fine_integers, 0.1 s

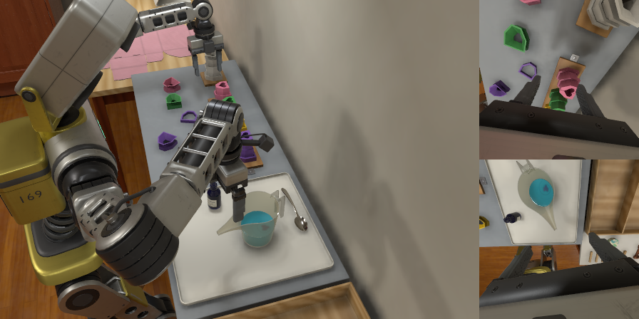R 295 -276 1122, 0 0 -100, 0 -100 0, 110. L 538 360 1001, -1 -13 -99, 100 -9 0, 70. Base. Camera 45 -815 1806, 33 63 -70, 89 -46 1
29453,-27565,112166,-31408,0,-6,11000,53814,35999,100124,22494,20537,-1433,6987,0,0,0

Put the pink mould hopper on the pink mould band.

29457,-27560,112166,-31410,0,-7,11000,51204,40201,100035,21597,21844,-971,7133,-11,-3,-1
